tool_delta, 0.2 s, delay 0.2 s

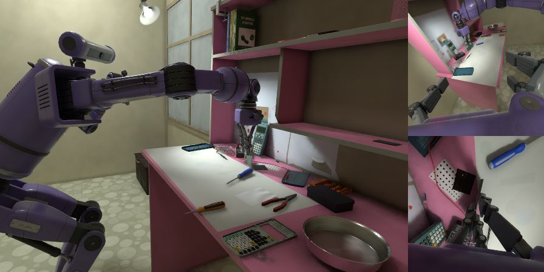R 181 262 973, 1 100 -5, -99 0 -16, 0. L -324 80 1278, 73 36 -58, -63 5 -77, 128. Camera 328, 0 21 98, 100 -2 0

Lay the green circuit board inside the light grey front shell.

R501514467499500500499 L500500500
